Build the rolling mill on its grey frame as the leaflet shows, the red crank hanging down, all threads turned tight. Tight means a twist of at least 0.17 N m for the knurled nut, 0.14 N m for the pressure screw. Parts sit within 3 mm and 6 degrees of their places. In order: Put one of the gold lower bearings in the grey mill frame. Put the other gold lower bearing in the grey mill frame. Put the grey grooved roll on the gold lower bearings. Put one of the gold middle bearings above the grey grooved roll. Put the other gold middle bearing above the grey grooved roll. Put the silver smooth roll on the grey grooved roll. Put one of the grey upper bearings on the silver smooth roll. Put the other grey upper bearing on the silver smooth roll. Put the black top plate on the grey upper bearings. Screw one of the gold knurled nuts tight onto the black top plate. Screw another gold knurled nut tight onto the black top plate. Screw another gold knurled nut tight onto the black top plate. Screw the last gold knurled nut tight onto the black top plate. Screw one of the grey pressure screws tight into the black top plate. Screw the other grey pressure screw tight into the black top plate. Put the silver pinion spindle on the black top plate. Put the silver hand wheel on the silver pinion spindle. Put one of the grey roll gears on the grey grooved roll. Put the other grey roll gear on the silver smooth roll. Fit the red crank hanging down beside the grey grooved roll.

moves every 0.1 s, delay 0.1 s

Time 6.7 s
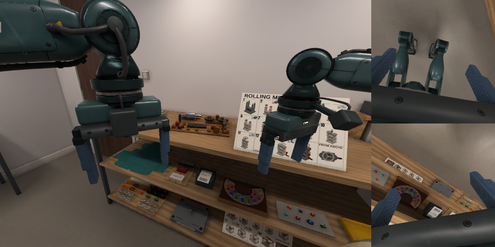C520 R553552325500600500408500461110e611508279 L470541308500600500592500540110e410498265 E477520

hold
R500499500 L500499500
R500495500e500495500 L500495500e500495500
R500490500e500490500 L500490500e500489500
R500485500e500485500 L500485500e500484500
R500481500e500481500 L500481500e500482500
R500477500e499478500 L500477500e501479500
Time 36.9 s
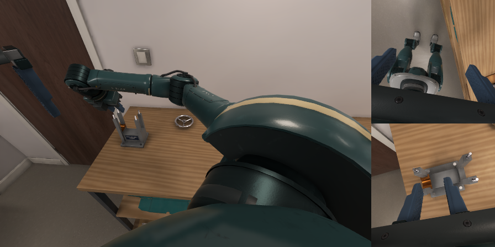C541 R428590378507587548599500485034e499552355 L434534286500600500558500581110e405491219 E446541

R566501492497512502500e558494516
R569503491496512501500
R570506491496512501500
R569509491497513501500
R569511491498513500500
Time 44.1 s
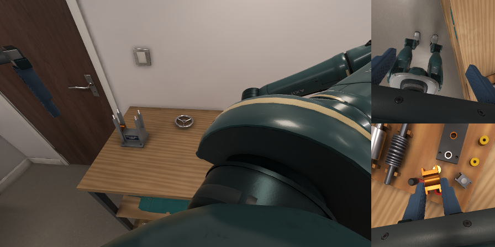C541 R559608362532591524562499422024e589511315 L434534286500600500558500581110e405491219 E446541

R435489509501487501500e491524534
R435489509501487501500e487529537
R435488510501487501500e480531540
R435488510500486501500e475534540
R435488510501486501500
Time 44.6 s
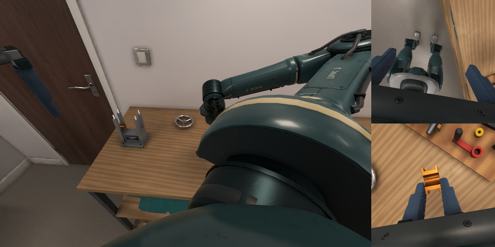C541 R523601367524592532580500440024e580526336 L434534286500600500558500581110e405491219 E446541

R435489509501487501500
R435489509502487500500
R435489509503487499500
R435489509503487499500e443534526
R435489509503487499500e441527520
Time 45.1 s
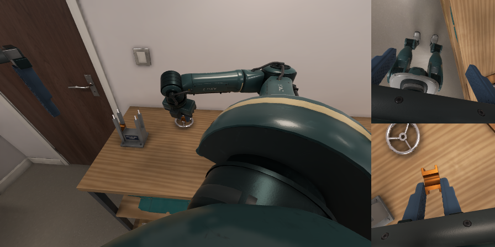C541 R488595372516590540592501461024e554548354 L434533286500600500558500581110e405491219 E446541

R434489509503487499500
R435490509503487499500
R436491509503487499500
R439492508503488499500e449499502
R449498507503489500500e460493500
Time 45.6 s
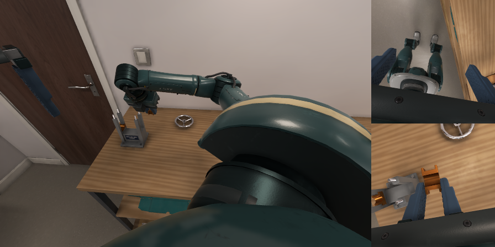C541 R453590377508588547599500484024e522555359 L434533286500600500558500581110e405491219 E446541

R462504506502492500500e472497498
R477512504501495500500e485501498
R489516502e494505498
R496513501
R500508500
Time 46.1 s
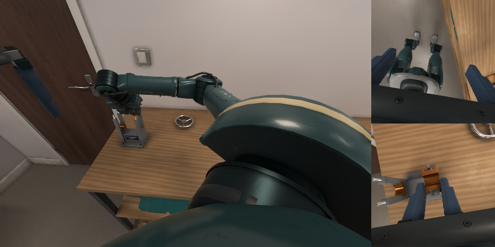C541 R441595379504587550600500492024e513556358 L434534286500600500558500581110e405491219 E446541

R501504500
hold
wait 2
R500500500500499500500
R499501500
R499502500
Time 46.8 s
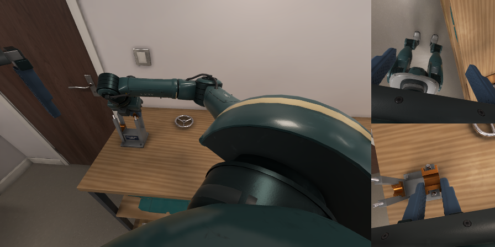C541 R441596379504587549600500493024e513556358 L434534286500600500558500581110e405491219 E446541

R500504500
R500505500
R500505500
R500505500
R500505500
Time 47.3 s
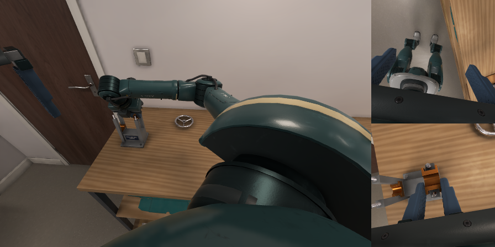C541 R441599379504587549600500493024e513557357 L434534286500600500558500581110e405491219 E446541

R500504500
R500505500
R500504500
hold
hold
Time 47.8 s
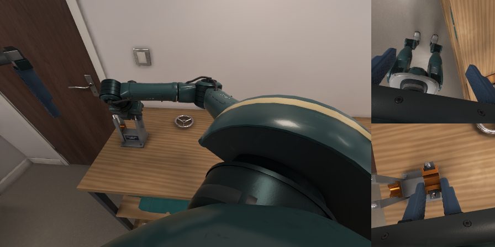C541 R441601379504587550600500493024e514558357 L434534286500600500558500581110e405491219 E446541

hold
R500503500
R500508500
R500514500
R500518500
R500520500
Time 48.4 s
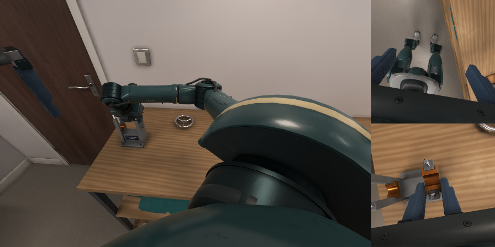C541 R441606379504587549600500493024e514560357 L434534286500600500558500581110e405491219 E446541

R500520500
R500520500501500500500
R500519500
R500515500
R500510500
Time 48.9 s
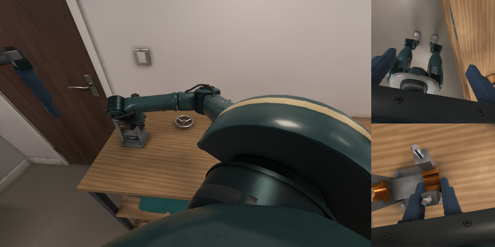C541 R441617379504586550600500493024e513564355 L434534286500600500558500581110e405491219 E446541

hold
hold
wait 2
R500500500
R500502500
R500504500
